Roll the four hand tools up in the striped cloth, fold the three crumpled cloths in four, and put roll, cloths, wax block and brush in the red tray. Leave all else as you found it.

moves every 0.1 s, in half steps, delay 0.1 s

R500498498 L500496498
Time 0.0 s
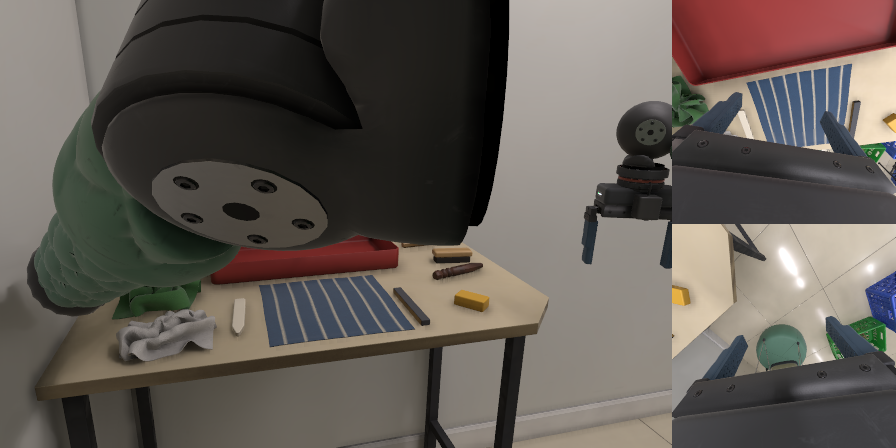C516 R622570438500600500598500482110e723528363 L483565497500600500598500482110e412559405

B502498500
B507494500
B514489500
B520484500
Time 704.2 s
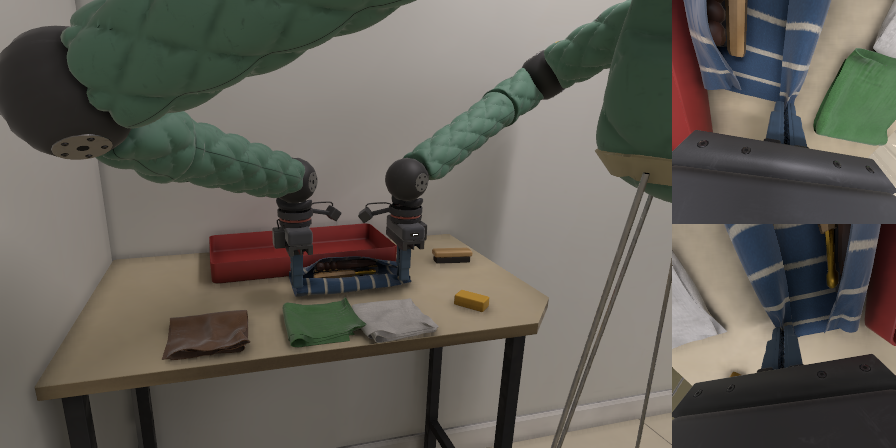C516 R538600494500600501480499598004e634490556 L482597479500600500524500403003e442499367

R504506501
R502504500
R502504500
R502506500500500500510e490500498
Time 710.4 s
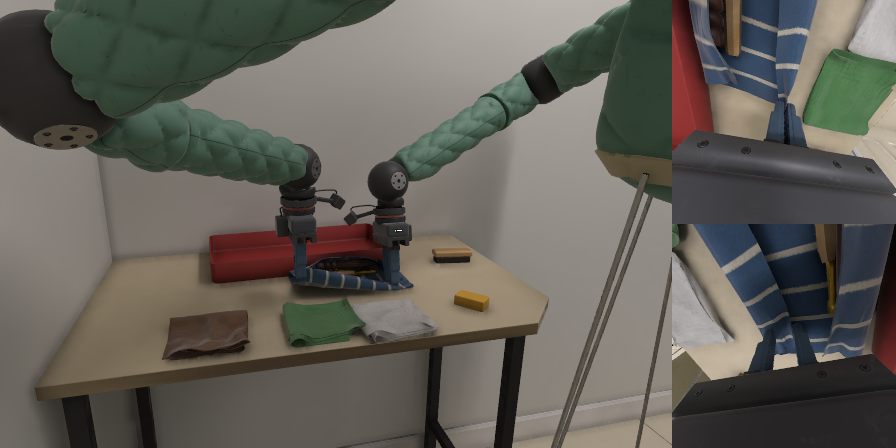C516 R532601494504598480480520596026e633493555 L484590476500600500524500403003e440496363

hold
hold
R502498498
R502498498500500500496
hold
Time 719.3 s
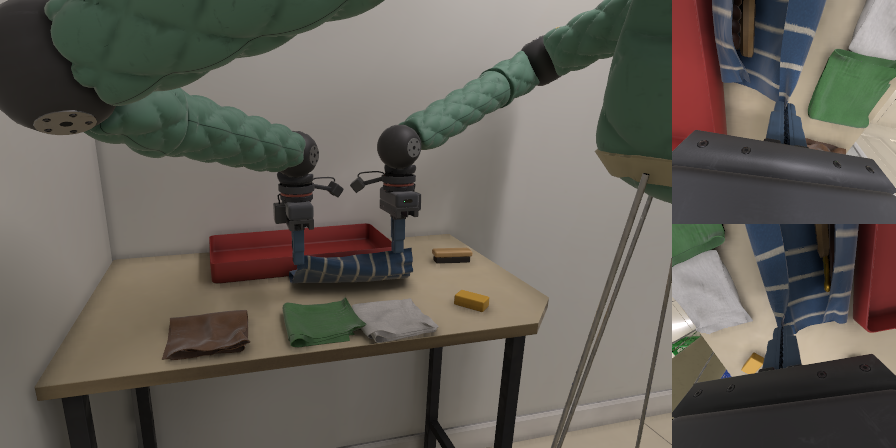C516 R534581491501600494479506598002e632481559 L483583480500600500522500402003e439492367

R502478511502500500500 L500484512
R500480510502500500500 L500484512500502500500
R500482510e496488501 L498486512
R500484512e498488502 L498486512
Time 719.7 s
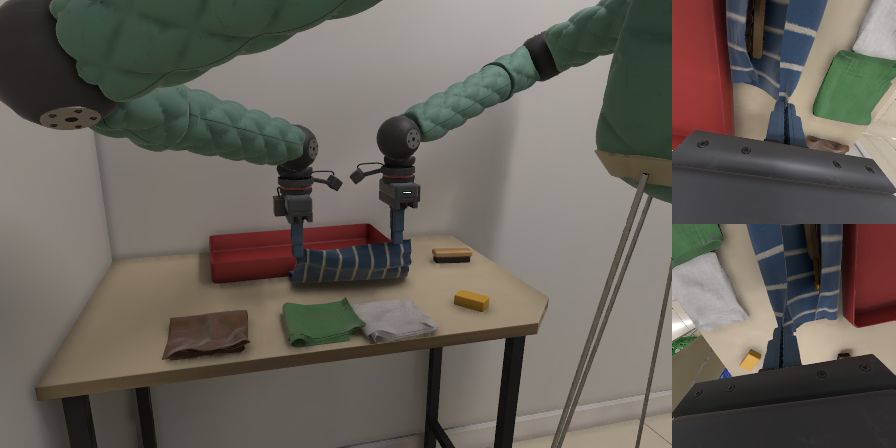C516 R534577494501600496479504598002e633478560 L482581483500600500521500402003e439492369

R499486516e502492502 L499488514
R501490518e504494503 L499492516
R501490518 L499492516
R499490518498500500500 L499490516
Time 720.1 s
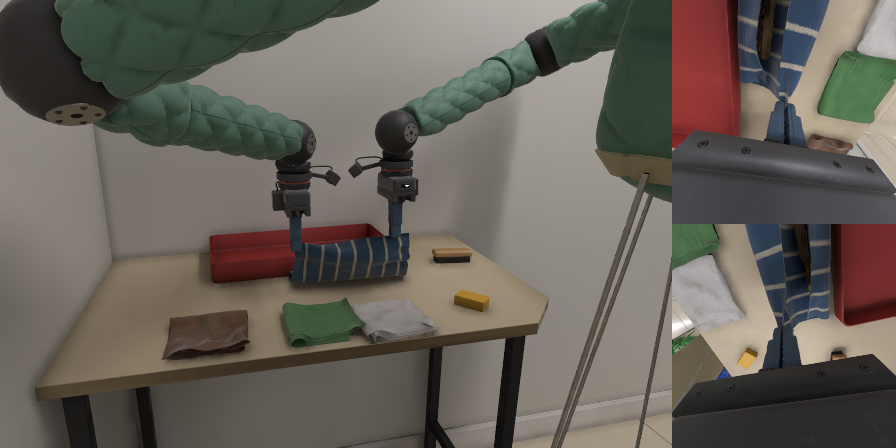C516 R533575497501600496479504598002e634475560 L481579486500600500521500402003e440491372

R499492516 L501492514
R499492518 L501492514
R499492518498500500500 L499492514
R499492516 L498492514
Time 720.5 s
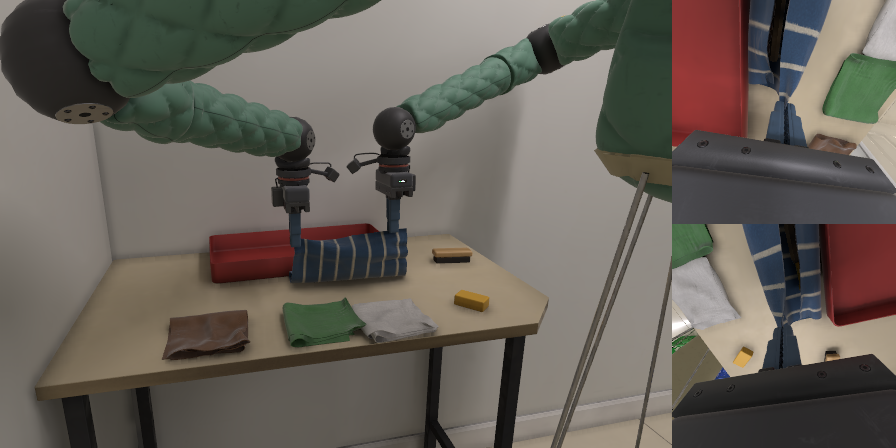C516 R532574501501600495479505598002e636474561 L480578490500600500521500402003e440491374

R500492512 L500494512
R501494508 L501494508
L501494504
hold
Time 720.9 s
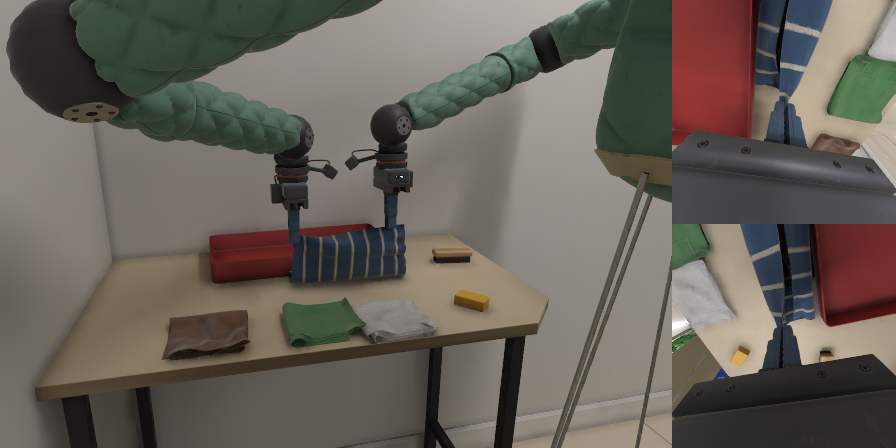C516 R532573504502600494479506598002e637474561 L480577492500600500521500402003e440491376

hold
hold
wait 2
R501496504498500502500 L502498502
R500496510 L501498506
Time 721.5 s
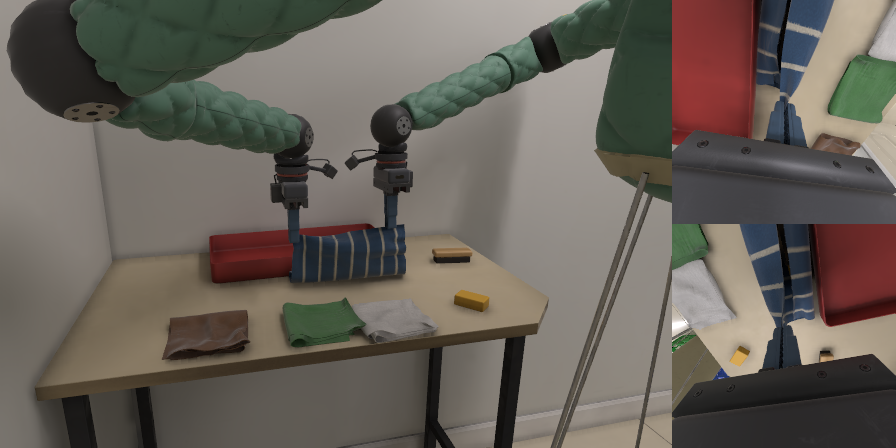C516 R532573504502600494479506598002e637474561 L480577492500600500521500402003e440491376

R501496514498500500500 L500498512
R501496518496500499500 L499498516
R498494520496500499500 L499498516498500500500
R499494518 L499498516
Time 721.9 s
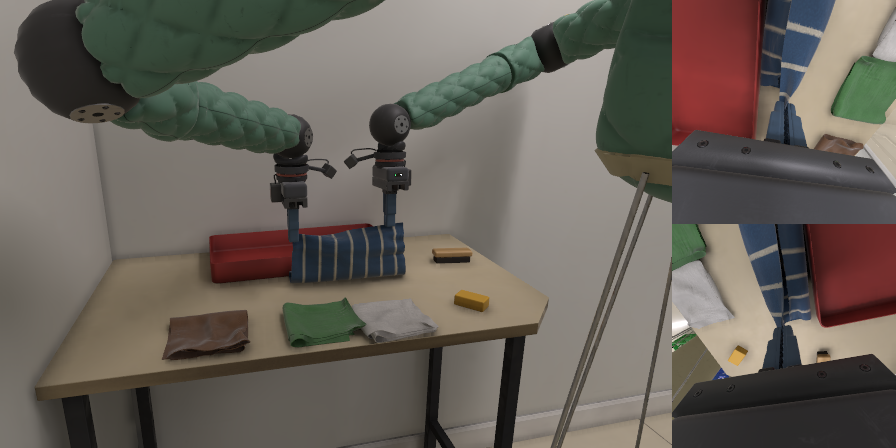C516 R531572508502600491479509597002e639474562 L479577495500600500521500402003e441491379

R499496518498500500500 L497498518
R499496518496500499500 L497498516
R499496518496500499500 L497498516
R499496518 L497498516
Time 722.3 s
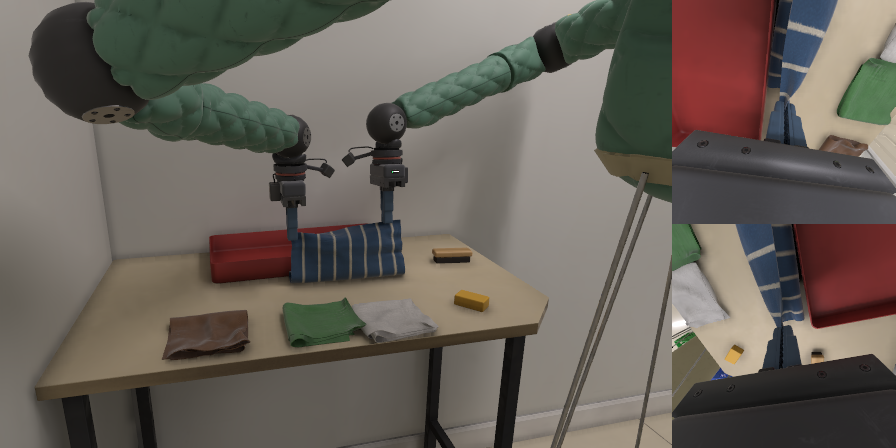C516 R531572512502599488479512597002e640474562 L478578499500600499521499402003e442492382

R499498518498500500500 L499500516
R499498518496500499500e492502499 L499500514498500500500
R499502516 L500502512
R497504516498500500500 L498502512e509502528
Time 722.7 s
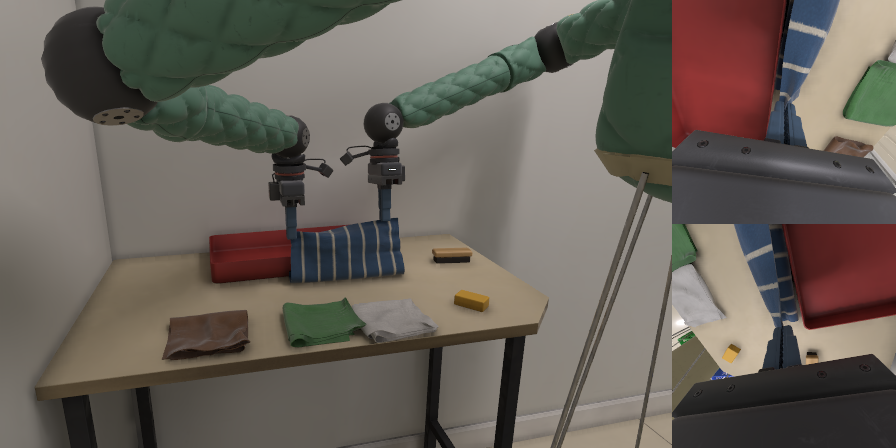C516 R530572516503599486479514597002e641473562 L477578503501600498521498402003e443492386

R497504516498500500500 L498502512
R499504516498500500500 L498502512
R499506516498500500500 L500504510
R497504516498500500500 L500504512498500500500
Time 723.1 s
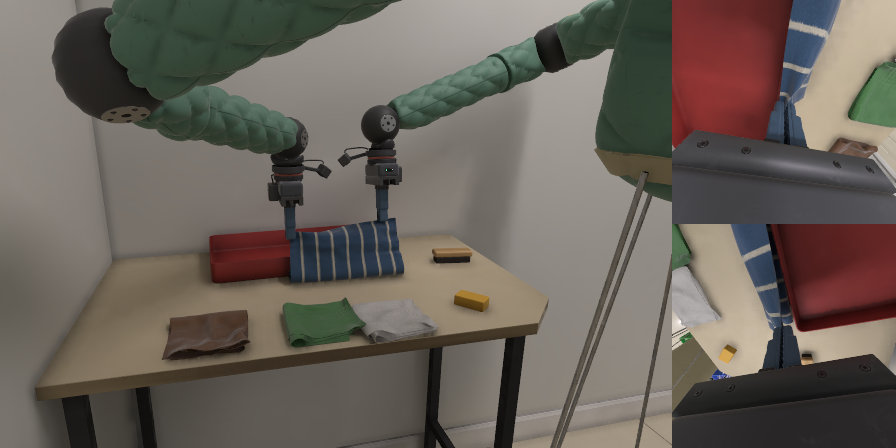C516 R529574520503599484479516597002e641474562 L477579505501600498521498402003e444492388

R497502516498500500500 L498504512
R499504516498500500500 L498504512
R499506514498500500500 L498502510
R498506512498500500500 L499502508
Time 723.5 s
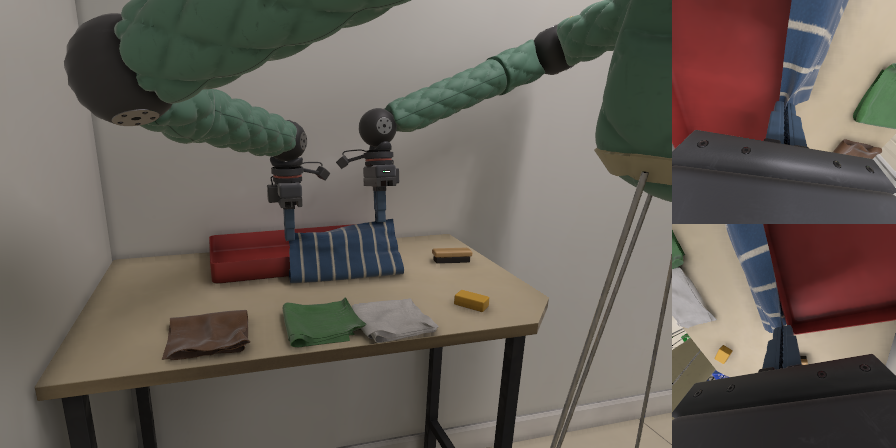C516 R528576524504598482480518596002e641475562 L476581509501600497521497402003e445493392

R498508510 L499504506
R499510508 L501506506
R501510508500500500500 L501506506
R501510508 L499504504
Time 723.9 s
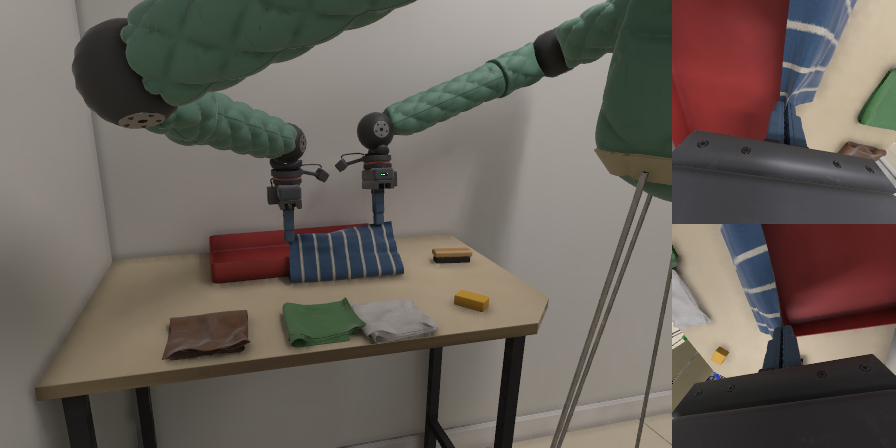C516 R528578526504598481480519596002e641477561 L476583511501600497521497402003e446494393

R498510510 L499504504
R499508508498500500500 L501506506
R499508508 L501506506
R501510508 L501504504
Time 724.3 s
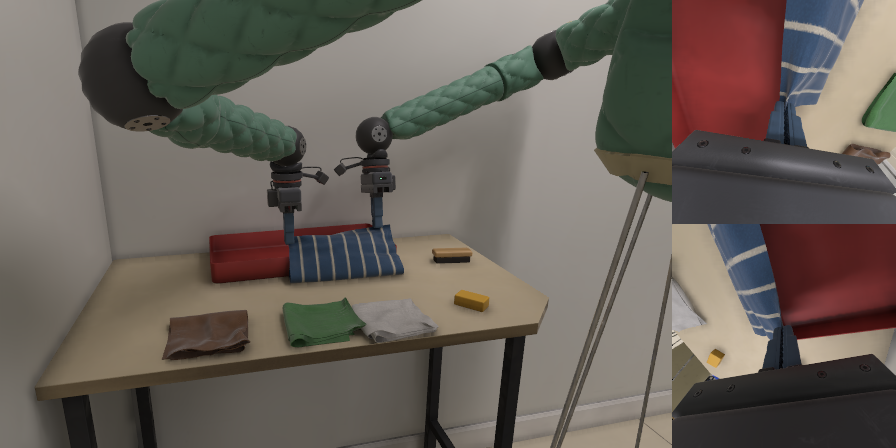C516 R527581529504598480480520596002e641479561 L475585512501600497521497402003e447495395

R501508506 L500502502
R499504504 L500502502
R500500500
hold
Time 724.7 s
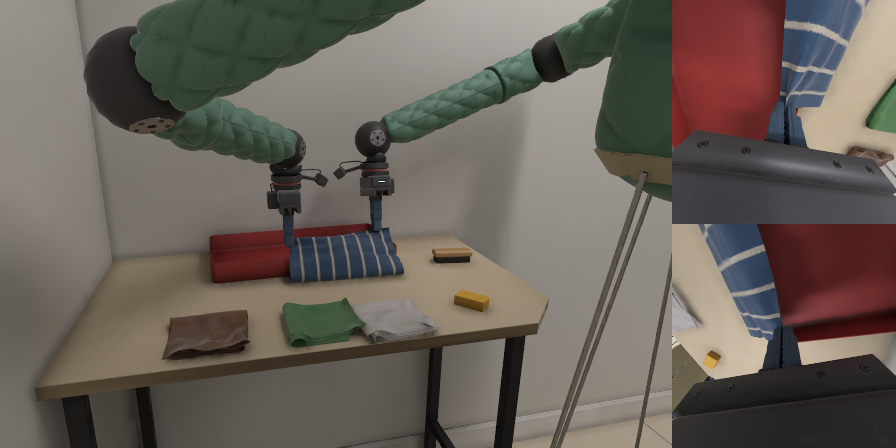C516 R527583530504598480480520596002e640480561 L475586513501600497521497402003e447495395

hold
hold
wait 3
Re482502497
R500496498 L500496498
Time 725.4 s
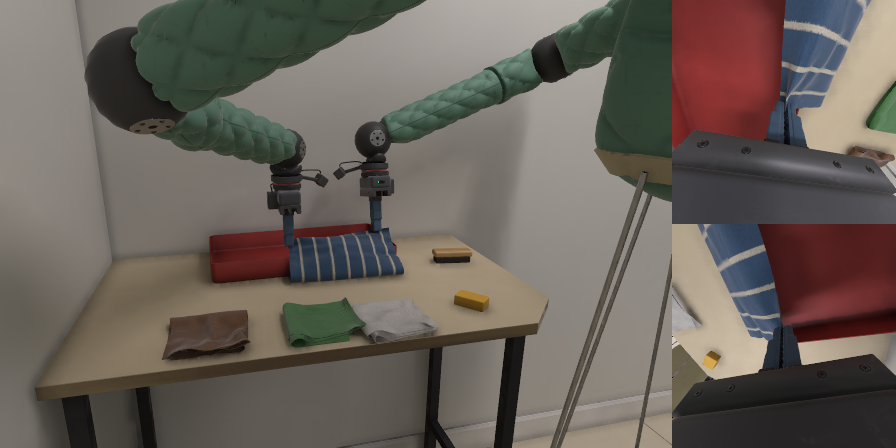C516 R527583530504598480480520596002e640479561 L475586513501600497521497402003e447495395

hold
hold
R500498500 L500498498
R500500502 L500500500
R501502504 L500502502
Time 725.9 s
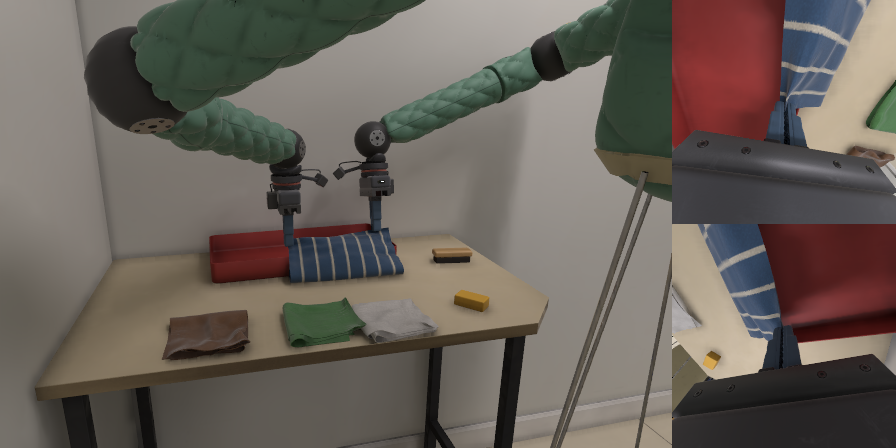C516 R527583530504598480480520596002e640479561 L475586513501600497521497402003e447496395

R501504506 L502502502
R501504508 L502502500
R499504508 L502502500
R499504506 L500502502
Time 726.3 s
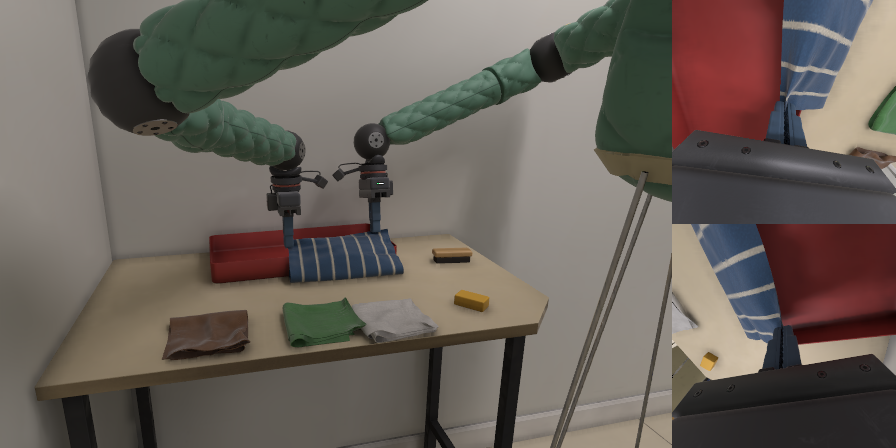C516 R526584532504598480480520596002e639480560 L475587514501600497521497402003e448496396

R501504506 L500502502
R501504506 L500502500
R501504506 L500500500
R501504504 L500500500
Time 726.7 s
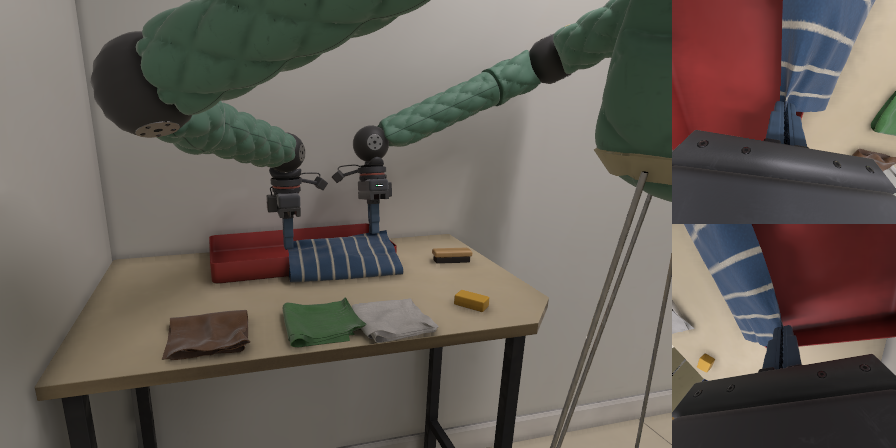C516 R526586534504598480480520596002e639481560 L474588515501600497521497402003e448497397

R501506504 L500502500
R499506504 L500502500
R499504504 L500500500
R501504504 L502500500
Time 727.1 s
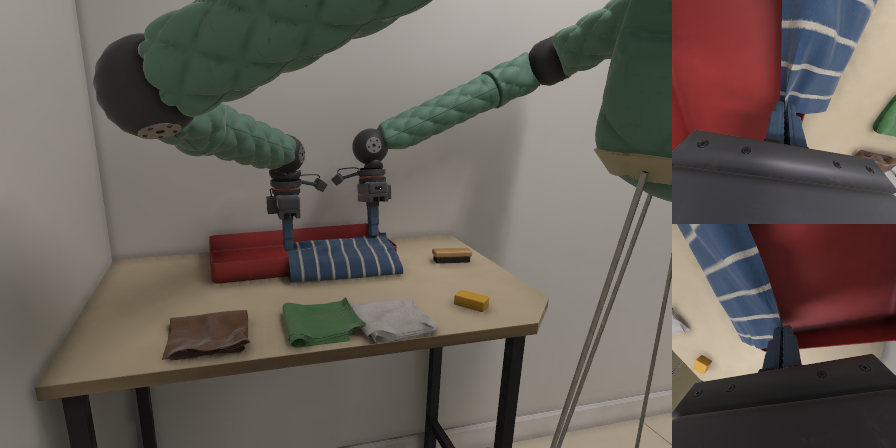C516 R525588535504598480480521596002e639482560 L474589515501600497521497402003e449497397

R501504504 L502500500
R502502502 L500500500
R502500500 L500498500
R502500500 L502498500
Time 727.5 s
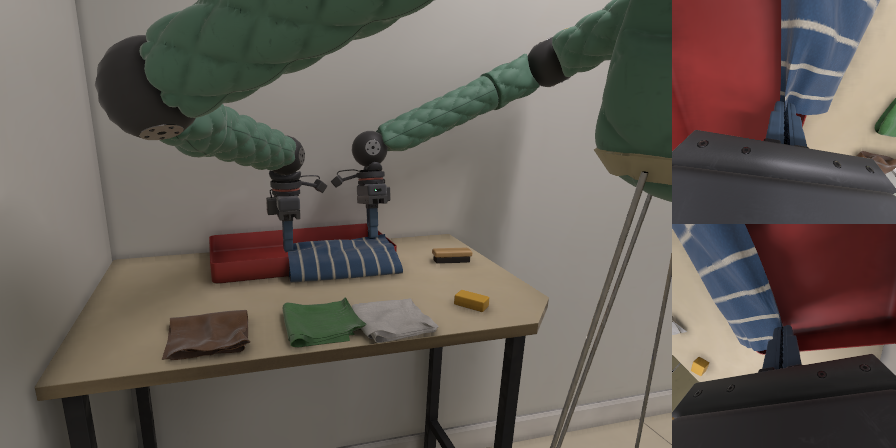C516 R525589536504598480480520596002e639482560 L474590515501600497521497402003e449497398

hold
hold
hold
R500496498500500500510 L500496498500500500504
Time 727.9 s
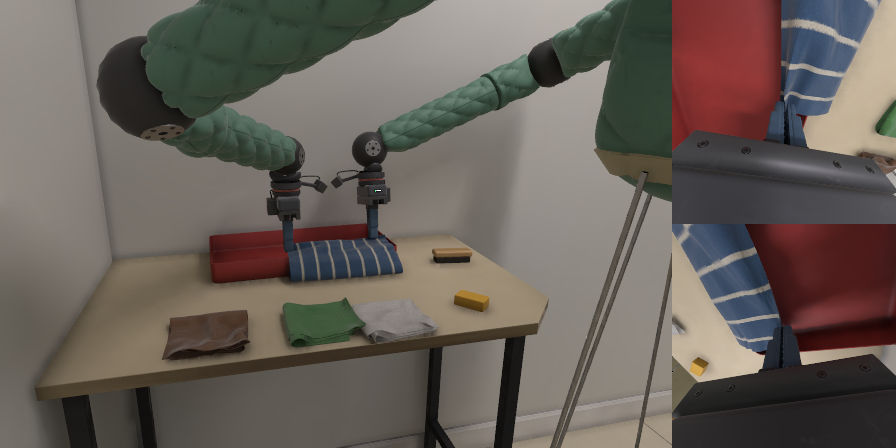C516 R525589536504598480480520596002e639482560 L474590516501600497521497402003e449498398

R501498496500500500506 L501496496
R503498496500500500508 L501498496500500500506
R503498496 L503498496
R501498496500500500509 L503498496500500500505
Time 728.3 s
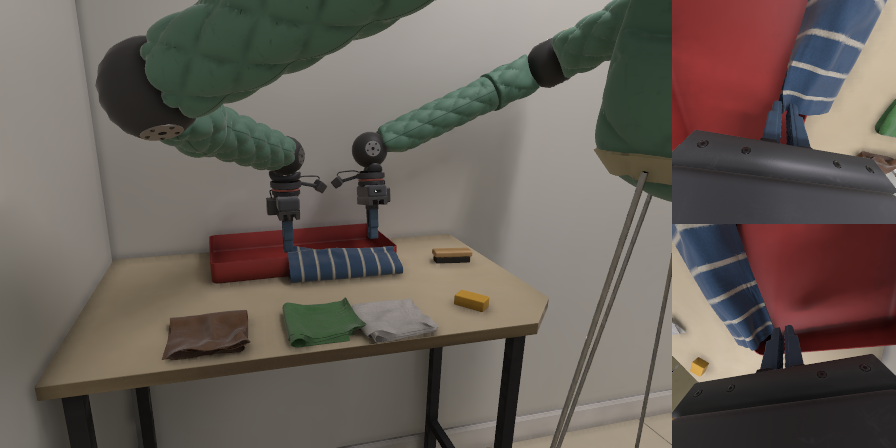C516 R526589536504598480480521596006e639483560 L474590515501600497521497402008e449498398

hold
L501496496
R502494498502500500500 L501492496
R504490499 L498488498502500502503
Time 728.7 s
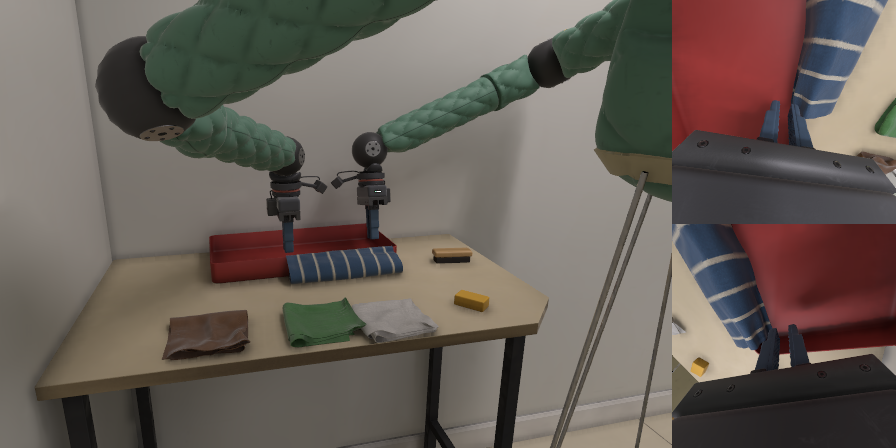C516 R525589536504598480480521596015e639482560 L474590515501600497521497402013e449497397

R504486501502500500500 L498486500
R504484503504500501504 L498484498504500501500
R504484503504500501500 L496484497
R506482499504502501505 L494484497504498499503
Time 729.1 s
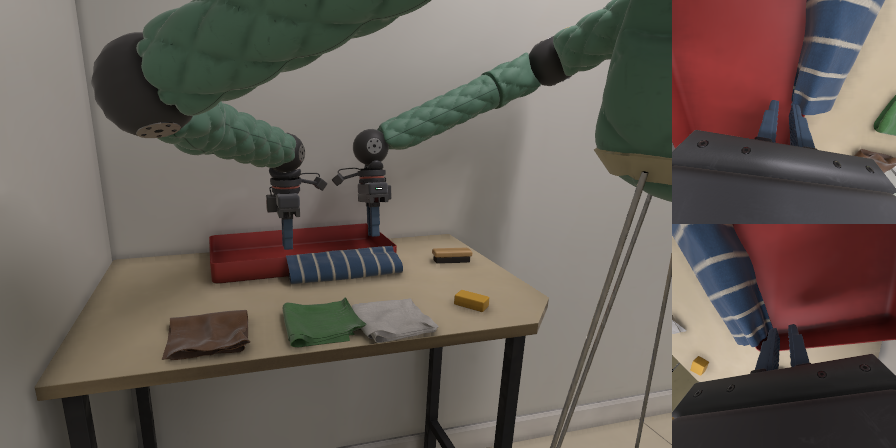C516 R526587536504598482480519596015e639481560 L474588515500600499521499402016e448497396

R507482497504506503500e498494502 L496484497504494499500e501498504
R509482496505512505500 L497482493505490497500e500500502
R511482494507516505500 L495482493505486495500e499504496
R516482493507518505503 L494484491505482493500e500508490
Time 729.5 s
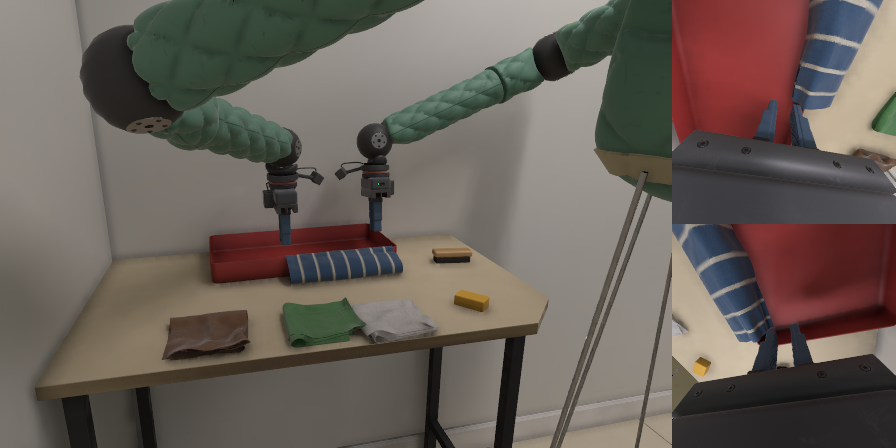C516 R527584536500599485486515598020e643478561 L473584514502600502526502404019e446495392

R516482493507518507500 L492482488505482493500
R514484490506520509500 L494484489506482491504
R516490489504520509500 L496488489504480491500
R515492486503522509500 L496492487504478489505
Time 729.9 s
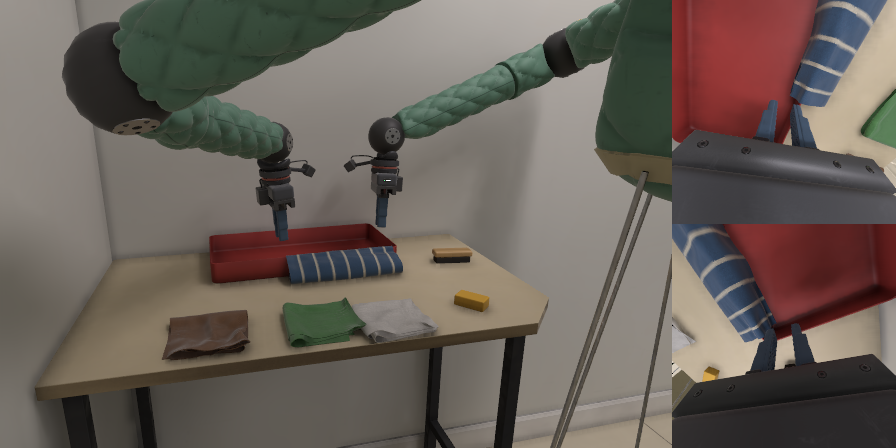C516 R531581535493599491500509600023e651477562 L471581512508599507540503408024e445496386

R515496484502524511500 L498494487504478487500
R513498482502524513503 L499498484504478487500
R514500480501524514500 L499498484504476487500
R516500480501524514504e523512498 L501498484504476487500
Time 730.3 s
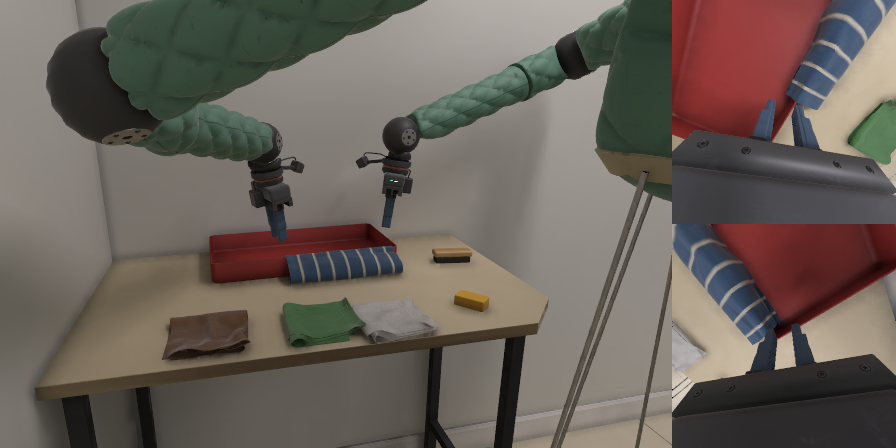C516 R533580531483598495517508598023e658479562 L470581510515598512555501417024e444498379

R515500482502524513500e521512498 L501500484504478487503
R515498484502524513500 L499498486504478487500
R515498482500524512500 L499498486504476487500
R516500480500524512500 L497498485504476487500
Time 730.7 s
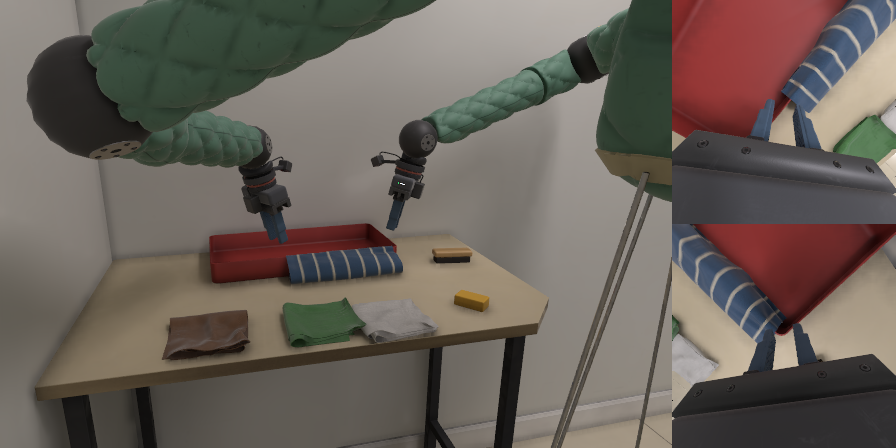C516 R537581528473596500534510594027e666482561 L470581507523596518569497428027e443501372

R515500482502524513503 L499498486504478487500e502510480
R515498482502524513504 L501498486504478487500
R517498483501524514500 L497496485504476487503
R515500484501524514500 L499498486505478485500
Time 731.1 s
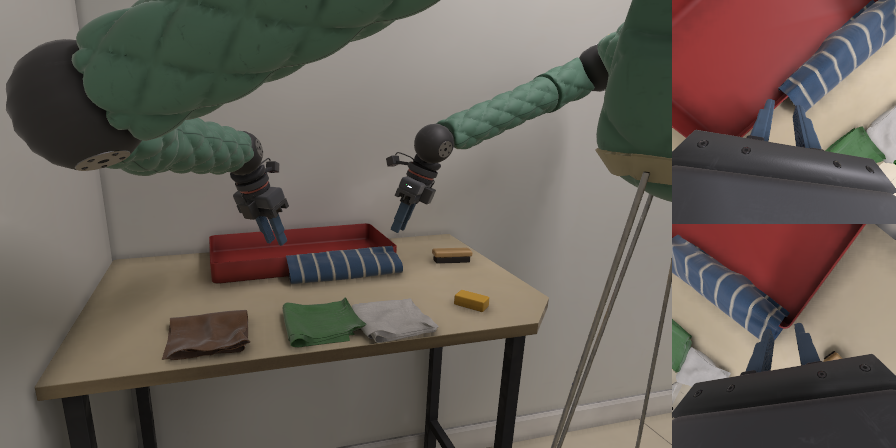C516 R540581524464593507550513586031e673488559 L469581504529592526581492442027e443503364

R511502484499522514500 L501502486503480484500
R509506483495520515500 L502504488501480484500
R505508485493516515500 L504506491499484484500
R504510487493516515500 L506508491499484482500
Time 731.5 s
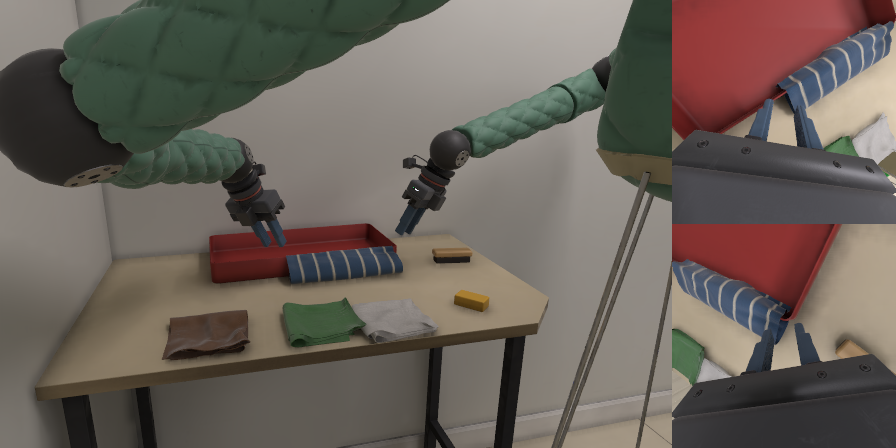C516 R542582521456589511561521576031e680495556 L469582501535588532587482454030e444505359

R504510487493516517500e519528487 L504506491499484482500
R505510485493516517500 L506506489497484481500
R503508484493516517500 L504506491497484481500
R505508485493516517500 L504508491499484482500
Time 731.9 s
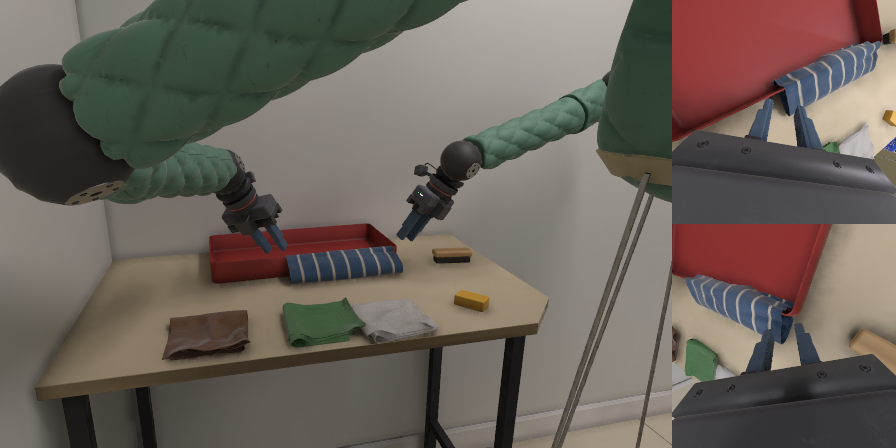C516 R542585518446584512567533567031e686501553 L470584499543583536589469466030e445509355

R504508487493516517500 L506506489499484482500
R504510487493516517500 L504506491497484481500
R504508487493516517500 L504506491497486481500e508514501
R504508487493516517500 L506506491499486482500
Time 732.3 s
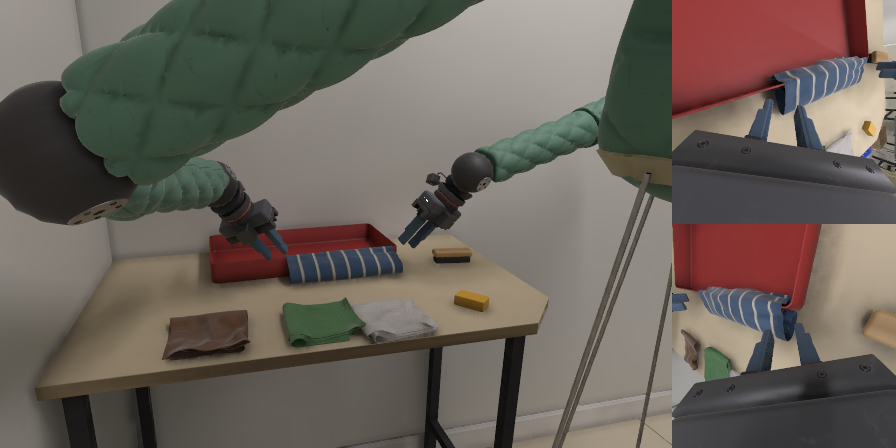C516 R543587515438577515569545556031e692510547 L470586497550577540587456477030e447512352

R504508487493516517500 L506506491499484482500
R504508489495514515500 L505506493499486484500
R504506491496512511500 L501502494498490487500
R503502494497508508500e499514492 L501502494499492492500
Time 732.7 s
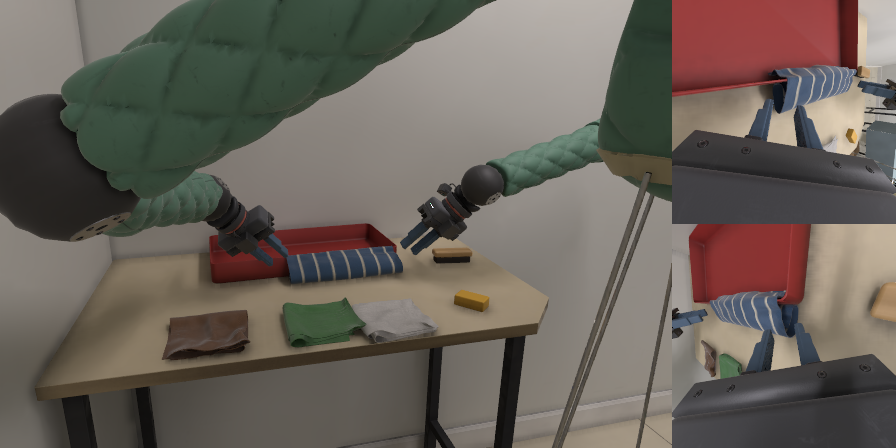C516 R544589513431570519569556546031e697517541 L471588496555570545582445486030e448514349

R502498498
hold
hold
hold
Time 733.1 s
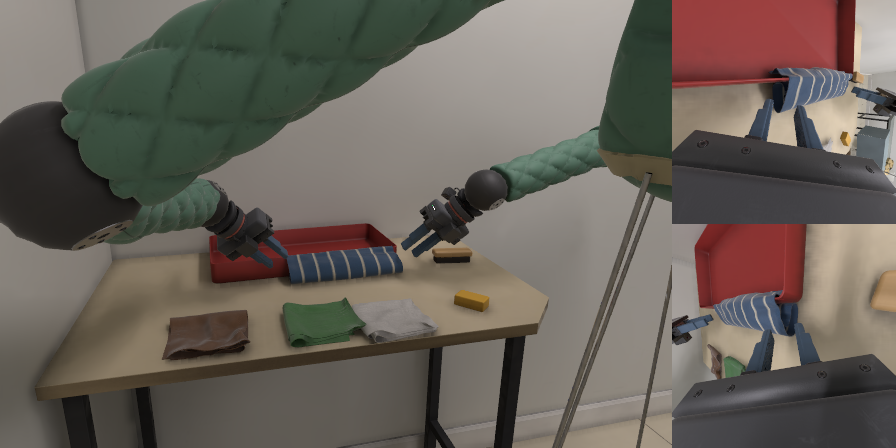C516 R544590513430569519569558543031e697517541 L471588495556569547581442489030e449515348

R500500498498502502500 L504498501498500498503
R498500500493504503500 L504502501497500495500
R496502501489508504500 L506504501497500493500
R495504503487510506503 L508504501496498491500
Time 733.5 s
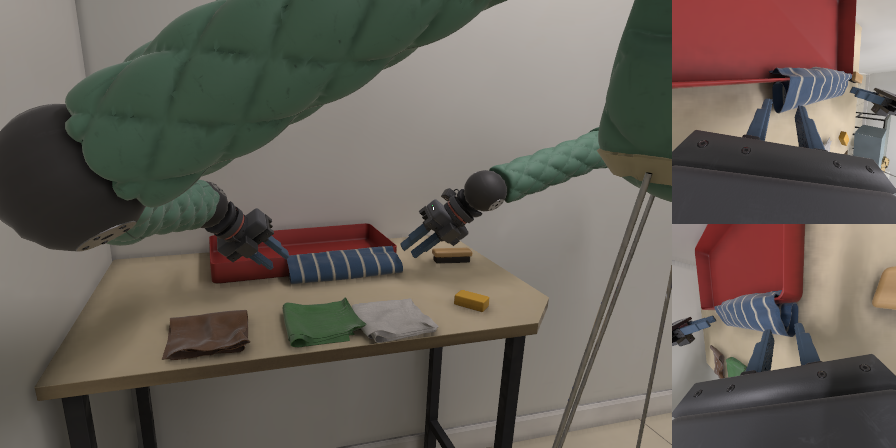C516 R543590513430569519570561538031e697519540 L471589496558568545579440490033e449516349

R493504505484510507500 L508506503496498491500
R493504505484510507504 L506506503496498491500
R495504503484510507500 L506506501496498491500
R493502503484510507500 L508506501496498489503
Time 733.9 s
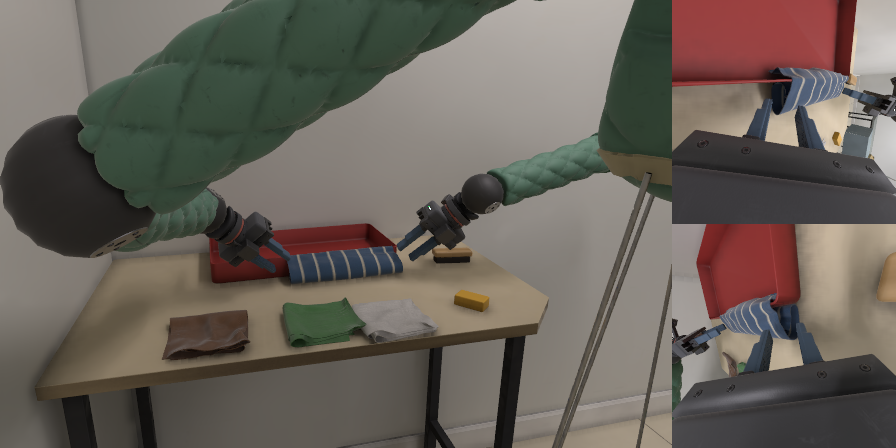C516 R541592514427567516569568525035e699521538 L472591496562565544575434493033e450518351

R493504503485508505500 L508506501496498489500
R493504503485508505500 L508506501496498491500
R493502503484510507500e492508497 L508504503495498493500
R493504503484510507500 L508504501497498495500
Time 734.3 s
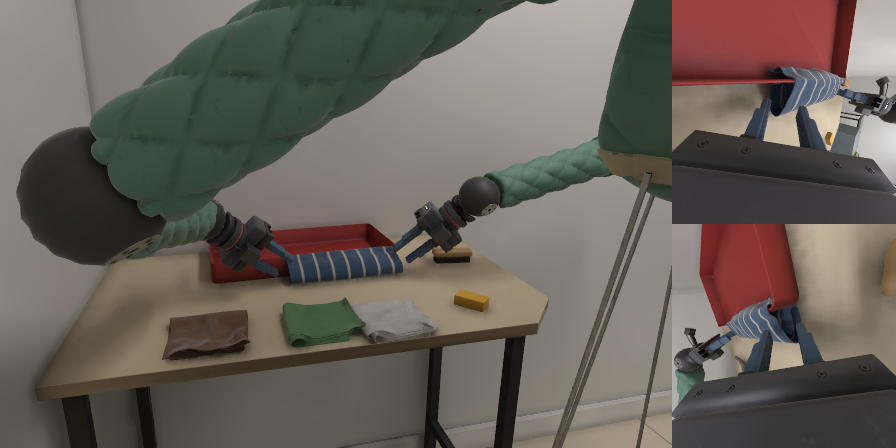C516 R540593515426565513567574511035e699524537 L474593497566562543569428497036e452520353

R495504503489508506500 L510504502
R496504501493506503500 L512502502
R494504499 L514502502
R492504501 L514502502
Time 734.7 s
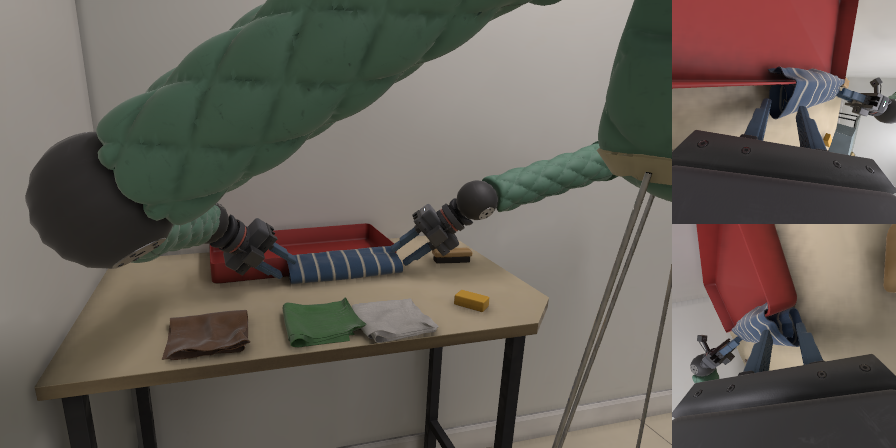C516 R538594516424564512565576504035e699526535 L476594498566562543569428498036e452522354

R494504501500500500500 L514502502
R494504501 L514502502
R494504499 L514502502
R494504499 L512502502
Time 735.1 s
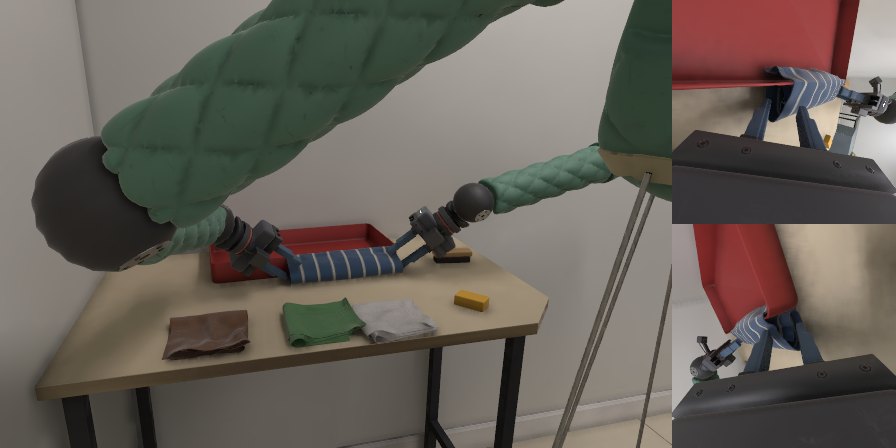C516 R536596516424564512565576503035e697527535 L479595499566562543569428498036e453523355

R496502499 L510502502e503502519
R498500500 L508500499
hold
R500498498
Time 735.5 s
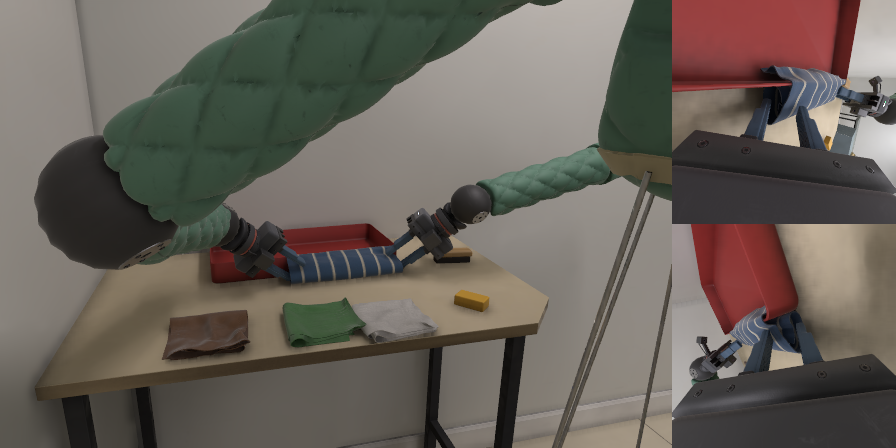C516 R535597516424564512565576503035e696528535 L480596499566562543569428498036e453522355

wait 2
R500498498500500500503 L502498500
L502498502
R500498498 L502496502
R500498498 L502496502
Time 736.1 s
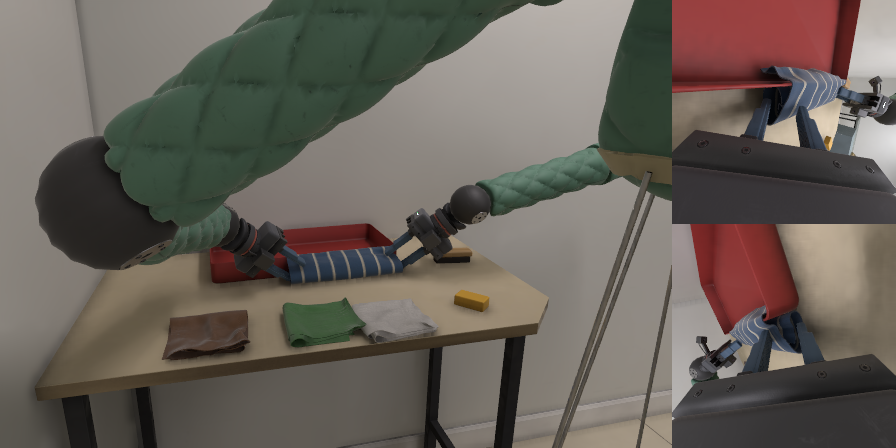C516 R535597516425564512565576503038e696528535 L480596500566562543569428498036e453522356

R498498498
L502498502
R496498499 L504496503
R494498499
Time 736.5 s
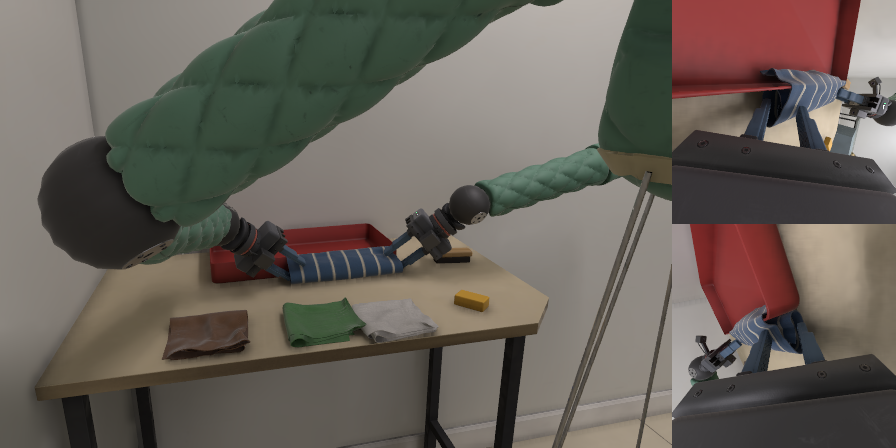C516 R534597516425564512565576503038e695528534 L480596500566562543569428498036e453523357

R494498497
R494498497 L502496498
R494496499500500502503 L504496499
R494496499500500502503 L504496501
